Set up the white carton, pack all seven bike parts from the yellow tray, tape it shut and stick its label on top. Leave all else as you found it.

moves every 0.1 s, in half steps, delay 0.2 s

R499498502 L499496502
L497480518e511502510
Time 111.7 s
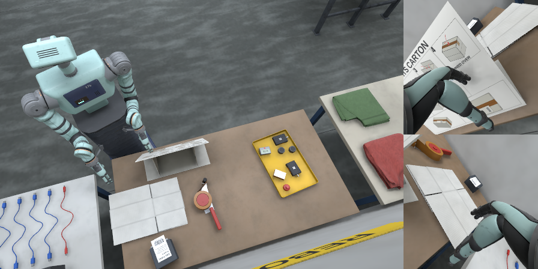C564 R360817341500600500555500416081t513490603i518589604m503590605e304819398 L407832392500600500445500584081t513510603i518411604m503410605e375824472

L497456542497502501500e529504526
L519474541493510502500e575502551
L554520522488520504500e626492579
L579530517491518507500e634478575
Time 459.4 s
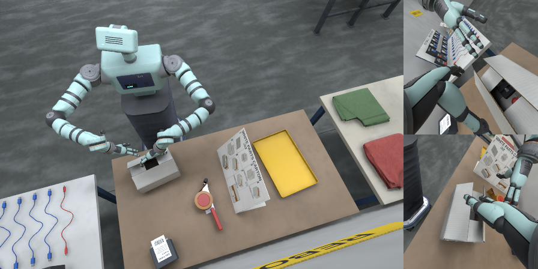C564 R382796366472595511596529494041t558573573i528623578m505632582e310753398 L427801357504600493589500545081t513531589i518391590m504389591e501765417

B493521454
B492524447
B492527441
B491530435
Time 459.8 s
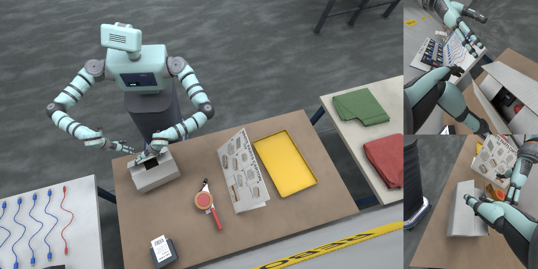C564 R375796372473595514594529482041t558573573i528623578m505632582e307753415 L419801358503600493594500533081t513531589i518391590m504389591e499765407

B491532431
B490534427
B490535423
B490536421
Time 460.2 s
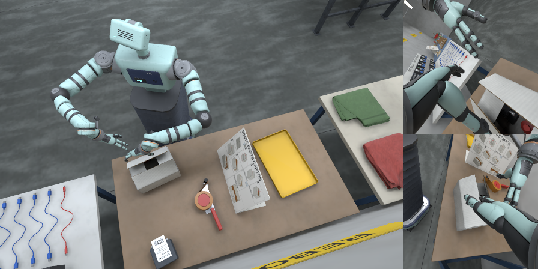C564 R366796385477595519588529463041t558573573i528623578m505632582e308753441 L405801361501600492599500513081t513531589i518391590m504389591e494765393

B490537421
B489537421
B490536421
L502498501 B490535423
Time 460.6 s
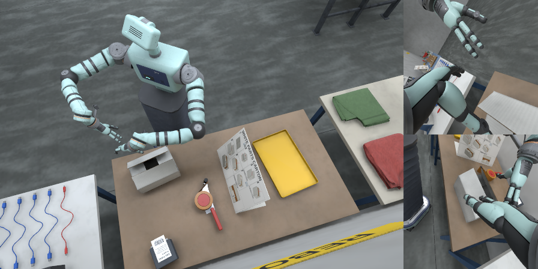C564 R358796401482595525577529443041t558573573i528623578m505632582e316753471 L391801369499600492599500488081t513531589i518391590m504389591e484765378

B490534426
B491532430
B491530434
B492527440
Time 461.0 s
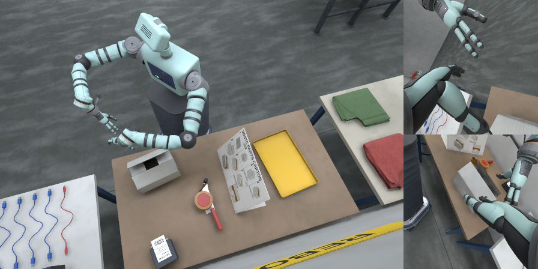C564 R355796419489595528561529426041t558573573i528623578m505632582e330753495 L379801379498600493594500465081t513531589i518391590m504389591e472765367

B493525447
B493522454
B494518461
B496514469
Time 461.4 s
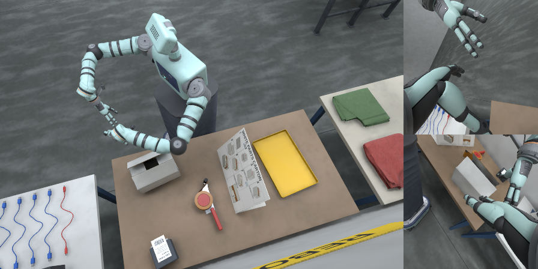C564 R355796432494595530547529417041t558573573i528623578m505632582e343753511 L372801389496600493586500449081t513531589i518391590m504389591e461765360

B497510477
B498506486
hold
hold
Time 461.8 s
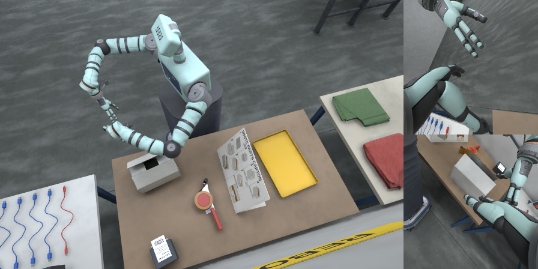C564 R356796438496595530539529413041t558573573i528623578m505632582e350753517 L369801394496600494581500442081t513531589i518391590m504389591e456765358

hold
Li499500501m500501500
Lt500496504i499505505m500503502
Lt500490509i500509509m500510508
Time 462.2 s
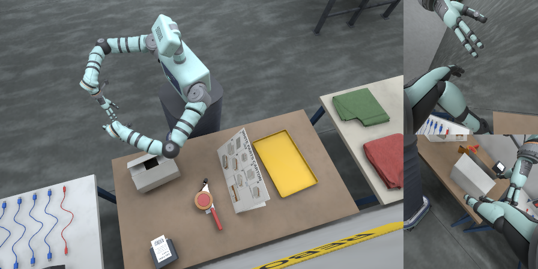C564 R356796439497595530539529413041t558573573i528623578m505632582e350753517 L368801395496600494581500441081t513531589i518391590m504389591e456765358

Lt501484512i500515511m500516512
Lt501484510i500516510m500517511
Lt501488506i500513506m500513507
Lt500494503i500507503
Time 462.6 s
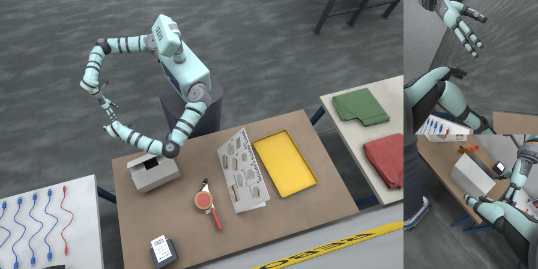C564 R356796439496595530539529413041t558573573i528623578m505632582e350753517 L368801394496600494581500441081t514520599i518401600m504401600e456765358

Lt499497501
hold
L500496477503496503500t499494501i500510501m500506500
L494496430509488510500t499489501i500516501m500511500
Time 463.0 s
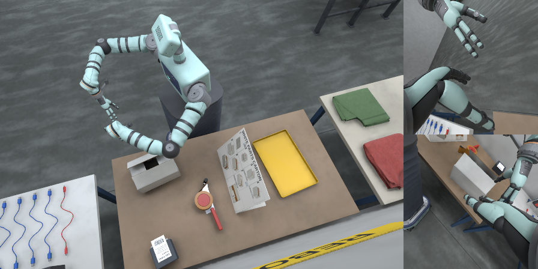C564 R356796439497595530539529413041t558573573i528623578m505632582e350753517 L368801395496600494581500441081t514511603i518411604m504410605e456765358

R486492510503508503500 L497498399512482513500t499484501i500514501m500512500
R459484523510520508500 L507502389510480514500t500486500i500512500m500512500
R443476534513528511500 L520504394506480513500t500489500i500505500m500512500
R440474542512530513500 L532506401504480508500t500494500i500504500m500505500
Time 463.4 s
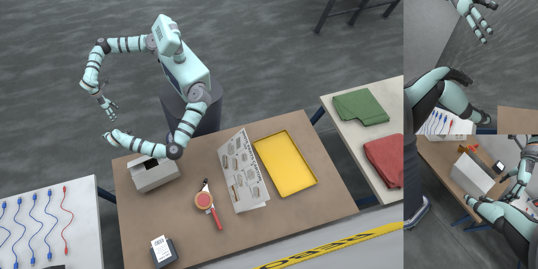C564 R353795440496595532535531412041t558573573i528623578m505632582e350750519 L367801378489599500586509450061t513498605i518426605m504422605e465768355

R448472543512530513500 L542508405502480507500i500502500m500505500
R459472542510530512500 L549512407502482507500t500496500i500503500m499500500
R472470541508532514500 L557514410500482504500t501490499i500506499m500503499
R488466543505532515500 L562512414499484504500t500499500i500501500m500501500
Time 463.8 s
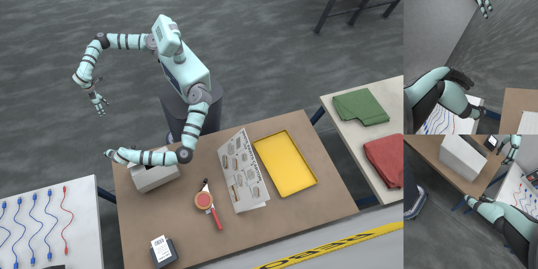C564 R340790449496591542510542410041t558573573i528623578m505632582e350744524 L375803355482598500592517464046t513490604i517431605m504430605e477771351

R502462546501532515500 L569512419497484503500t500502500i500499500m500502500
R515460546495532513500 L573512423496484500500
R522460549490530509500 L575512425496484500500
R524464551485530505500 L576514428496484500500
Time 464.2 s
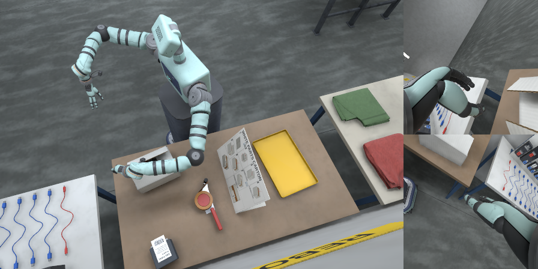C564 R338783458497590544483543411041t558573573i528623578m505632582e353736534 L389807336479598497595519476042t513487604i517433605m503432605e491771350

R517468551480528501500 L580514429496486500500t500501500
R509472550477526500500 L580512434496486499500e550488504
R500478551475524497500 L583514437494486498500
R491482552476522495500 L586514440492486497500
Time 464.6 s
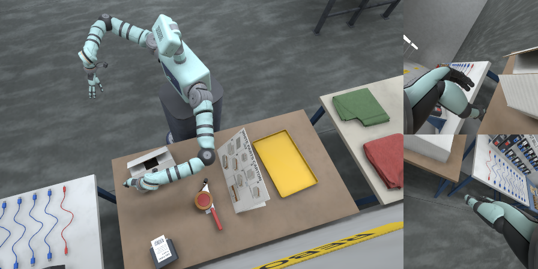C564 R342776469503595531462530413041t558573573i528623578m505632582e359733551 L407810319479598492597519486043t513488604i518433605m503432605e504770351

R489488541481516495500 L589512444492486497500
R495494519490508498500 L589512444492484497500
L589514444493484495500
L591512444493486495500
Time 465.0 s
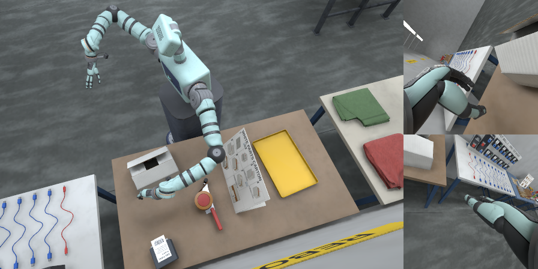C564 R341773478509599515450517415041t558573573i528623578m505632582e366732563 L426814306482597485598517496044t513489604i518433605m503433605e516767353

L593512449492486497500
L597510457491486495500e538480512
L599508462492486493500
L599508464491486495500
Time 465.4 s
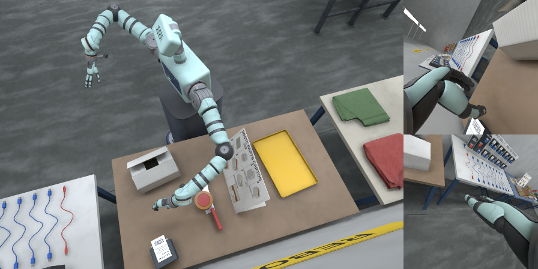C564 R340773477508599515449517415041t558573573i528623578m505632582e366732563 L447817294487597478599515506044t513489604i518433605m503433605e525764356

L598508466489486494500
L600506467490484492500
L601506469490484492500
L602504472491486490500
